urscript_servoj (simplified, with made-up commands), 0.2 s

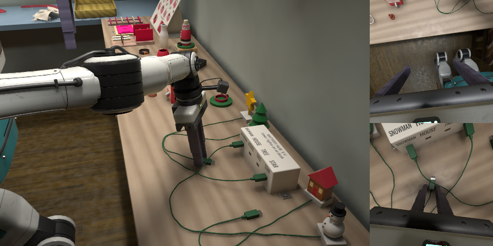R joints 88 -3 -108 56 -92 75 -88, 567 8 16, 15 -9 -98, -52 -86 0, 25. L joints 138 60 -99 128 -51 101 -110, 282 231 299, 0 0 -100, 0 -100 0, 128. Torso joints 233. Base. Camera 338 -700 568, 22 83 -51, 97 -26 0
right: servoj([1.5420, -0.0592, -1.8823, 0.9703, -1.6000, 1.3037, -1.5349])
right: rq_move(204)
left: servoj([2.4006, 1.0499, -1.7197, 2.2370, -0.8899, 1.7624, -1.9154])
left: rq_move(0)
set_torso([0.233])
set_base([0.000, 0.000, 0.0000])

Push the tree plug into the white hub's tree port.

right: servoj([1.5541, -0.0650, -1.9118, 0.9940, -1.6430, 1.2912, -1.4912])
